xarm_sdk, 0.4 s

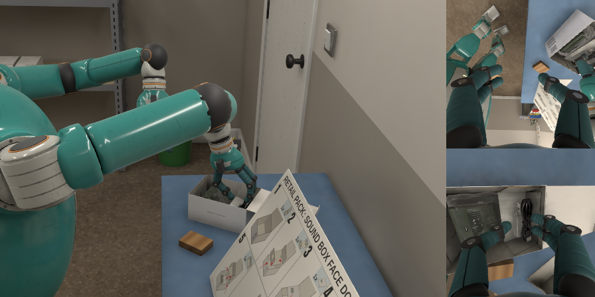R 580 -55 78, 28 -17 -95, 52 -80 29, 32, tips 0 -24 144, 12 25 146, -12 26 146. L 415 103 192, -21 -39 -90, 87 -49 0, 59, tips 0 39 145, 12 -38 146, -12 -38 147. Base. Camera -148 -1025 834, 51 73 -46, 83 -55 4
right.set_servo_cartesian([579.8, -55.0, 78.4, 162.7, -7.9, 35.3])
right.set_gripper_position(217)
right.move_thumb(0.0, -23.9, 144.2)
right.move_index(11.5, 25.1, 146.1)
right.move_middle(-11.5, 25.9, 146.1)
left.set_servo_cartesian([415.0, 103.2, 191.8, 179.8, 26.1, 60.8])
left.set_gripper_position(401)
left.move_thumb(0.0, 38.7, 145.1)
left.move_index(11.5, -37.8, 146.4)
left.move_middle(-11.5, -37.9, 146.7)
base.move(0.0, 0.0, 0.0)

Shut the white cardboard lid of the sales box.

right.set_servo_cartesian([574.4, -46.5, 128.0, 162.7, -8.0, 35.3])
right.set_gripper_position(249)
right.move_thumb(0.0, -27.8, 145.2)
right.move_index(11.5, 27.2, 146.1)
right.move_middle(-11.5, 26.9, 146.1)
left.set_servo_cartesian([414.8, 103.1, 191.9, 179.8, 26.1, 60.8])
left.set_gripper_position(403)
left.move_thumb(0.0, 39.1, 144.8)
left.move_index(11.5, -38.1, 146.5)
left.move_middle(-11.5, -38.2, 146.8)
base.move(-0.1, 0.0, 0.0)
